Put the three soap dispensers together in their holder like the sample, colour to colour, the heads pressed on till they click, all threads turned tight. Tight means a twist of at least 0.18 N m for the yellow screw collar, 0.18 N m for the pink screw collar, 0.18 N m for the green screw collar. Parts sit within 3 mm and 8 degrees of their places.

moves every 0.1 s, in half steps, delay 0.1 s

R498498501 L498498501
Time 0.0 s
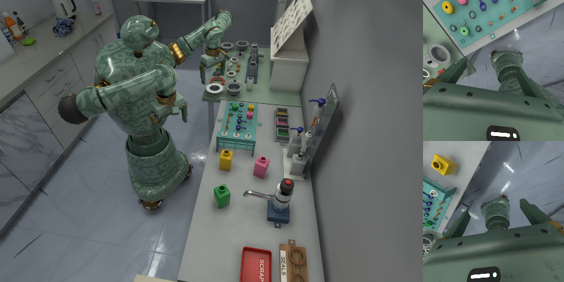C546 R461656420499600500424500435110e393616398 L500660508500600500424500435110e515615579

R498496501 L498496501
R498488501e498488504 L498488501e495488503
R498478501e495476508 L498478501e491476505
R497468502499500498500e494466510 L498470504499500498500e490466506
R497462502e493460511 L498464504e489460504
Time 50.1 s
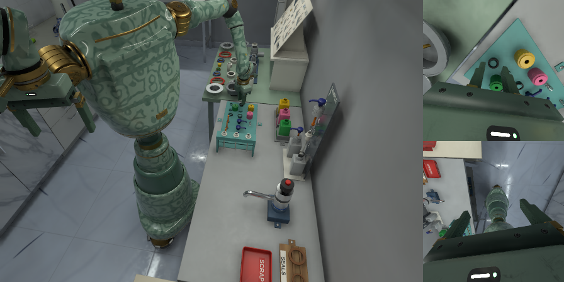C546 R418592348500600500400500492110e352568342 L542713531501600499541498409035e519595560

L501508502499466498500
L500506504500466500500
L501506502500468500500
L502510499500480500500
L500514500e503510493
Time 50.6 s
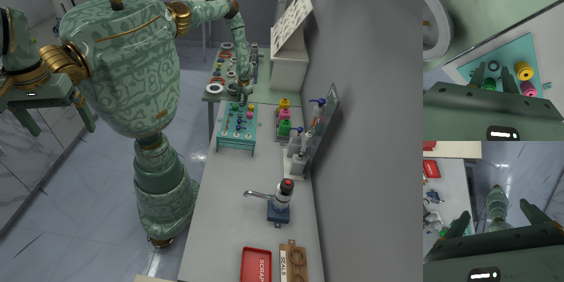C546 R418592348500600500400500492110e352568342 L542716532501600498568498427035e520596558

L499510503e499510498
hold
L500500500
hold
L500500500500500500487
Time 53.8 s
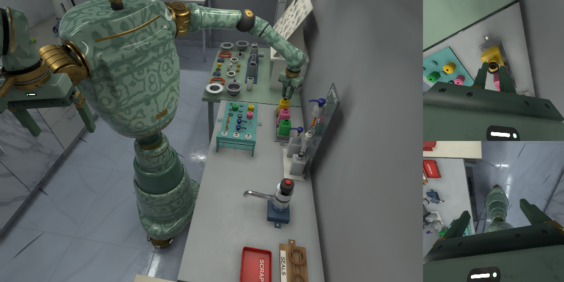C546 R418592348500600500400500492110e352568342 L597690509501600499570498428025e536601533

hold
L498500501
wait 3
L499506503
L498514504
L498514501
L500510500
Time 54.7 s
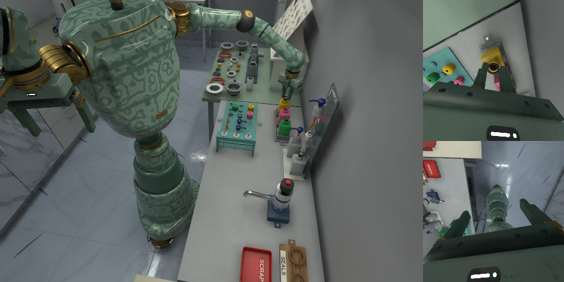C546 R418592348500600500400500492110e352568342 L597692510501600499570498429025e536602533

hold
hold
hold
L498498501500500500510
hold
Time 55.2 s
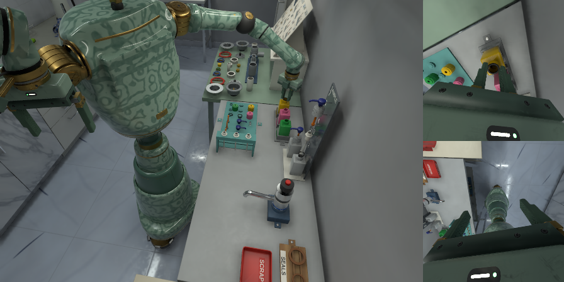C546 R418592348500600500400500492110e352568342 L597693510501600499570498428028e536603532

hold
L500500500
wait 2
L499486498
L494474494500502500500
L476472475500504500500
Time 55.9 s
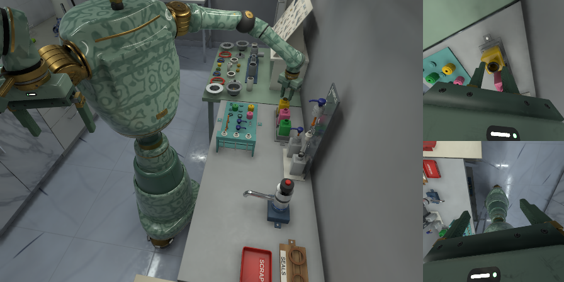C546 R418592348500600500400500492110e352568342 L597691509501600499570498428035e536602532

L456476450500504500500
L443480432500506500500
L436484424500508500493
L433490423500510500500
L433494423498512501500
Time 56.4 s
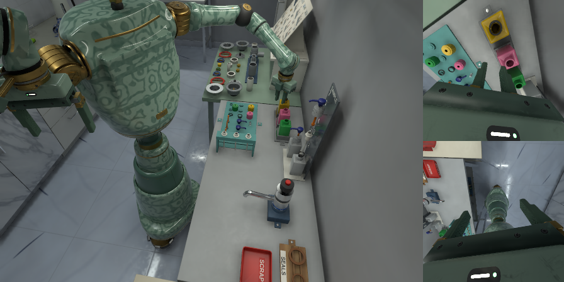C546 R418592348500600500400500492110e352568342 L583685493502600499565498424028e535597538

L433496423498514501500
L433496423500516500500e512494477
L433496423500516500500
L434498421501516502500
L434500421501514502500
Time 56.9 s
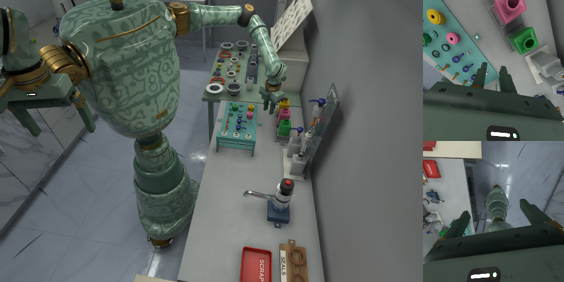C546 R418592348500600500400500492110e352568342 L564684472502600498554498416028e537596533

L435500422500514500500
L433502423500512500500
L433504423498508501500
L438506428498506501500e511506433
L446510437500506500500
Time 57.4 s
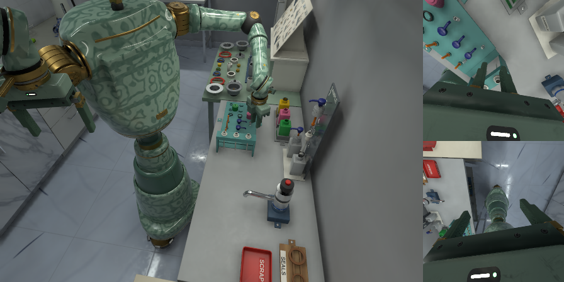C546 R418592348500600500400500492110e352568342 L546685450501600498545498410028e541598518

L462510455500504500500
L478510476
L489506490498502501500
L496502498
hold
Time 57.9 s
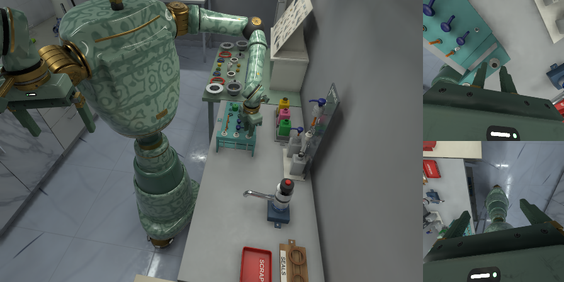C546 R418592348500600500400500492110e352568342 L538688441501600499542498409028e543600507

hold
hold
L503504501
L504512500
L504520500
L503522501
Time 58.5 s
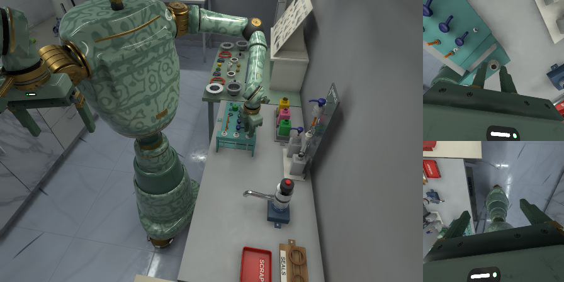C546 R418592348500600500400500492110e352568342 L539689441501600498542498409028e542601507

L498514501
L500504500
L500500500
hold
L498500501499500498482
hold
